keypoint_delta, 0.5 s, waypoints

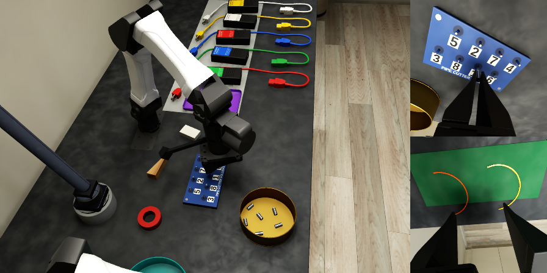R -11 668 96, 1 100 1, 10 -1 99, 75. L -57 743 527, 7 100 1, -5 0 100, 8. Camera 788, -7 75 65, 100 9 0

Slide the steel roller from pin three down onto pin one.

R500500500 L501506501498500490497500506
